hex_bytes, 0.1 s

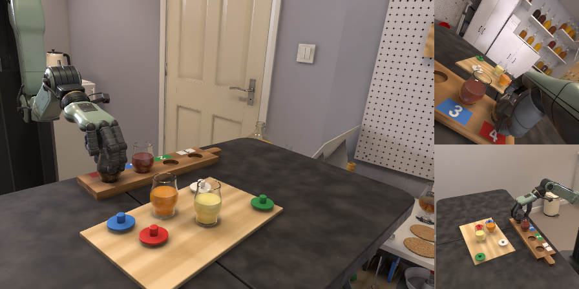R -232 306 691, 25 94 -25, 65 -35 -67, 49, tips 20 18 149, 31 86 150, 8 87 150, -14 52 67. Camera 1293, 2 32 95, 100 -7 0

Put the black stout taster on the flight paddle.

8007FD816800800800B39800800800800800800800800800800800800
